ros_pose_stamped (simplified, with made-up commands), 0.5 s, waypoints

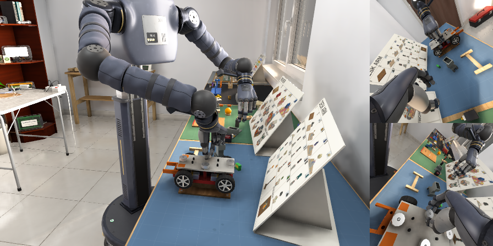R 519 -122 853, -1 0 -100, -40 92 0, 16, tips 13 32 123, 25 63 125, 7 65 125, -10 43 56, -22 42 51. L 449 168 896, 0 0 -100, -67 74 0, 37, tips 14 -20 125, 23 -73 125, 7 -73 125, -10 -40 66, -21 -39 59. Base. Camera 996 -687 1216, -68 66 -33, 70 72 0
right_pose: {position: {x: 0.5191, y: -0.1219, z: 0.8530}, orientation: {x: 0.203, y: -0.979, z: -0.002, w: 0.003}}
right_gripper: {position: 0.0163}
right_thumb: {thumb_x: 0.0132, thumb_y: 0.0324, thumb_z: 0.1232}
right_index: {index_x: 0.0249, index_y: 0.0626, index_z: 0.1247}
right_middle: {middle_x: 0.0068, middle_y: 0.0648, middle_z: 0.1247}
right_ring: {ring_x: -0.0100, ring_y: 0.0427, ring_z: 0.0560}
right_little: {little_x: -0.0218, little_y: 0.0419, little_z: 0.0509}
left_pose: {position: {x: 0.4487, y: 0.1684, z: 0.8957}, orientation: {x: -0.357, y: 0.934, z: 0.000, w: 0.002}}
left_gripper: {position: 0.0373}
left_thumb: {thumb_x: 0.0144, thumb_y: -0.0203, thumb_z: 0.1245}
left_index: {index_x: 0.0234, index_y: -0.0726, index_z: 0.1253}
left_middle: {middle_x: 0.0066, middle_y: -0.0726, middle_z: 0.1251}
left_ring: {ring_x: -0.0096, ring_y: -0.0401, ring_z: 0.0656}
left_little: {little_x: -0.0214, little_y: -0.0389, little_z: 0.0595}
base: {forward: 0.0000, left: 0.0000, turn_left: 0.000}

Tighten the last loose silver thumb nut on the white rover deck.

right_pose: {position: {x: 0.5222, y: -0.1211, z: 0.8529}, orientation: {x: 0.188, y: -0.982, z: 0.000, w: -0.001}}
right_gripper: {position: 0.0011}
right_thumb: {thumb_x: 0.0228, thumb_y: 0.0526, thumb_z: 0.1152}
right_index: {index_x: 0.0211, index_y: 0.0505, index_z: 0.1199}
right_middle: {middle_x: 0.0060, middle_y: 0.0543, middle_z: 0.1203}
right_ring: {ring_x: -0.0102, ring_y: 0.0430, ring_z: 0.0558}
right_little: {little_x: -0.0214, little_y: 0.0419, little_z: 0.0509}
left_pose: {position: {x: 0.4492, y: 0.1689, z: 0.8952}, orientation: {x: -0.357, y: 0.934, z: 0.000, w: 0.001}}
left_gripper: {position: 0.0375}
left_thumb: {thumb_x: 0.0145, thumb_y: -0.0203, thumb_z: 0.1245}
left_ring: {ring_x: -0.0096, ring_y: -0.0402, ring_z: 0.0657}
left_little: {little_x: -0.0212, little_y: -0.0389, little_z: 0.0595}
base: {forward: 0.0000, left: -0.0001, turn_left: 0.000}
